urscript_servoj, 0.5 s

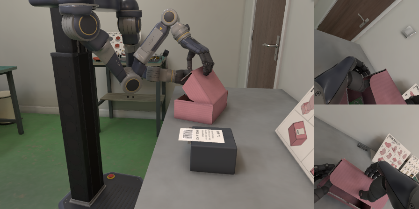R joints -59 45 24 103 -47 -105 19, 463 7 972, 4 -1 -100, 98 -18 4, 51, tips 15 13 124, 21 80 126, 4 80 125, -13 80 122, -27 82 109. L joints 100 20 -147 114 -69 -62 172, 475 114 925, 90 -43 -5, -42 -90 11, 12, tips 15 -33 124, 21 -60 126, 4 -60 126, -13 -61 122, -27 -62 109. Torso joints 534. Base. Camera 587 -973 1158, -28 91 -32, 96 29 -1
servoj([-1.0363, 0.7770, 0.4172, 1.7953, -0.8156, -1.8393, 0.3315]) # right
rq_move(119) # right
set_thumb([0.015, 0.013, 0.124]) # right
set_index([0.021, 0.080, 0.126]) # right
set_middle([0.004, 0.080, 0.125]) # right
set_ring([-0.013, 0.080, 0.122]) # right
set_little([-0.027, 0.082, 0.109]) # right
servoj([1.7475, 0.3503, -2.5580, 1.9858, -1.2010, -1.0841, 3.0102]) # left
rq_move(224) # left
set_thumb([0.015, -0.033, 0.124]) # left
set_index([0.021, -0.060, 0.126]) # left
set_middle([0.004, -0.060, 0.126]) # left
set_ring([-0.013, -0.061, 0.122]) # left
set_little([-0.027, -0.062, 0.109]) # left
set_torso([0.534])
set_base([0.000, 0.000, 0.0000])

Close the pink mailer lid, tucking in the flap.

servoj([-1.0360, 0.7799, 0.4154, 1.7937, -0.8172, -1.8377, 0.3316]) # right
rq_move(158) # right
set_thumb([0.016, 0.018, 0.124]) # right
set_index([0.021, 0.079, 0.126]) # right
set_middle([0.004, 0.079, 0.125]) # right
servoj([1.7046, 0.4800, -2.5582, 2.0555, -1.1584, -1.0955, 3.0048]) # left
rq_move(203) # left
set_thumb([0.015, -0.030, 0.124]) # left
set_index([0.021, -0.064, 0.126]) # left
set_middle([0.004, -0.064, 0.126]) # left
set_ring([-0.013, -0.065, 0.122]) # left
set_little([-0.027, -0.067, 0.109]) # left
set_torso([0.532])
set_base([0.000, 0.000, -0.0001])
